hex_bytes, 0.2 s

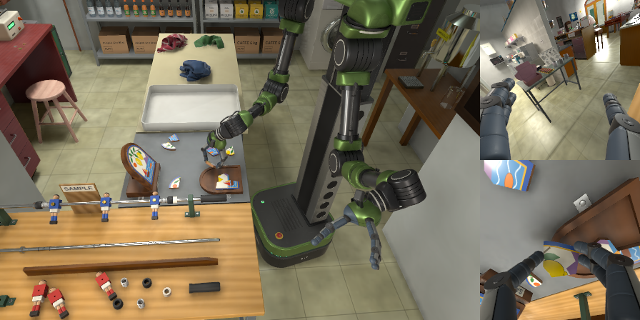R -86 1017 1019, -17 97 -15, 88 8 -46, 47, tips 0 -33 146, 12 29 146, -12 34 147. L 273 664 382, -56 18 -81, -70 42 58, 126, tips 0 75 145, 12 -74 147, -12 -74 147. Base. Camera 1082, 3 70 71, 100 -4 0

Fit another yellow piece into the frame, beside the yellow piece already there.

7F28658097FB9E2586BF4800800800800800800800800800800800800800800800000800800800800800800800800800800800800
